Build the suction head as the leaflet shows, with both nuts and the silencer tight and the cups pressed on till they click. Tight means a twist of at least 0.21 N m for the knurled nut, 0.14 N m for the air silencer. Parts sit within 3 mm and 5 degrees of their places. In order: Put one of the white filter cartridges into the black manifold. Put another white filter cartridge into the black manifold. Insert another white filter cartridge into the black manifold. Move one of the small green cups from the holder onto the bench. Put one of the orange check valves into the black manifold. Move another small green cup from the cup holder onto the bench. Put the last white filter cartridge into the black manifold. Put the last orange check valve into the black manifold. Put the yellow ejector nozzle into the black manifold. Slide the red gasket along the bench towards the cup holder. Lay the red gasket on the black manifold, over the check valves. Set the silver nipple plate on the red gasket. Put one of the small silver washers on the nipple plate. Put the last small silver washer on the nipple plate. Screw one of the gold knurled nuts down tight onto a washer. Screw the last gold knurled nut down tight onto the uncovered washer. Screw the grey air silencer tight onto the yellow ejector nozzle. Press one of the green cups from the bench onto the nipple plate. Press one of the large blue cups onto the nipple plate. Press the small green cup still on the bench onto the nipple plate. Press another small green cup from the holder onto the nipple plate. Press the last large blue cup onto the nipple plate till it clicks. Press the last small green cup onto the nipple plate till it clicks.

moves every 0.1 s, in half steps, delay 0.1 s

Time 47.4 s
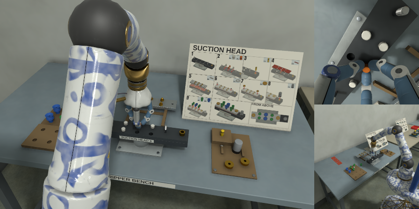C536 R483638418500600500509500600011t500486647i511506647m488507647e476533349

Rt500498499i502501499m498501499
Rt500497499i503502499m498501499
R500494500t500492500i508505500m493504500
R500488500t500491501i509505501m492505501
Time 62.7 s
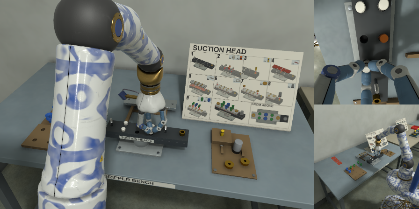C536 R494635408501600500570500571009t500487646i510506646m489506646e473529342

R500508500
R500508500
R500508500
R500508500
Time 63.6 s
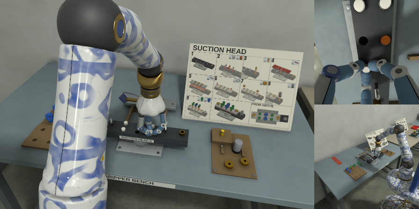C536 R494638408501600500570500571009t500487646i510506646m489506646e474529344

Rt500499500i501500500m499500500
Rt500499500i501501500m499501500
Rt500498499i502501499m499501499
Rt500498500i502501500m498501500
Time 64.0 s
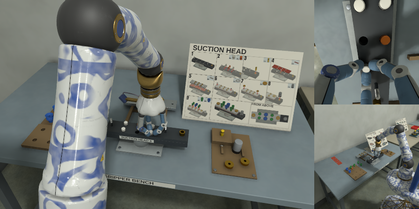C536 R494638408501600500570500571012t500486647i512506647m487506647e474529344

R500496500t500496500i503502500m497502500
R500488500i503502500
R500478500t500498500i503502500
R497470500m499501500
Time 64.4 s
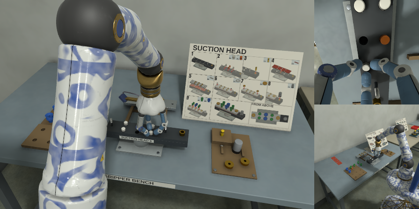C536 R494637408501600500570500571018t500482646i514508646m485508647e474529343

R482464507500496500500m499501500
R461462516500492500500
R434468529500488500500t500499500
R413476538500484500500
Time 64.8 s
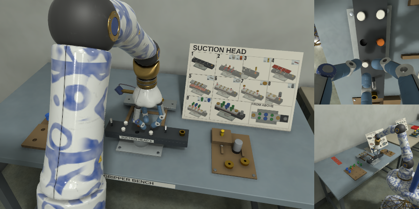C536 R490630410501600500568499573021t500482646i516509646m484509647e472528341

R403486541500480500500
R401494541500480500500
R399498543499478502500
R398502545500478503500
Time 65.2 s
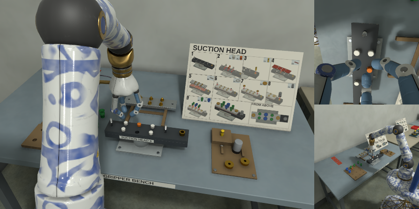C536 R470626418501600500558499582022t500481646i516509646m484509647e466529344

R398506545502478501500
R399510543502478501500
R399514543502478501500e473534544
R402516543502478501500
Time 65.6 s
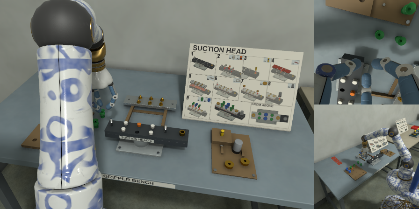C536 R451627427501600500545500589022t500481646i516509646m484509647e459535353

R401520541502478501500
R402526540502478501500
R405534539502480501500
R412540540502484501500
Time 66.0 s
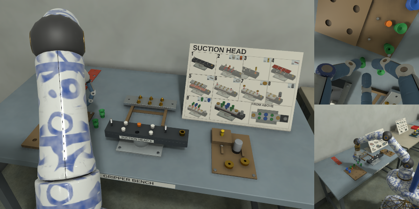C536 R427632437501600500528500596022t500481646i516509646m484509647e452545364

R429546533502486501500
R449546522502490501500
R472540512502494501500
R488532506502496501500
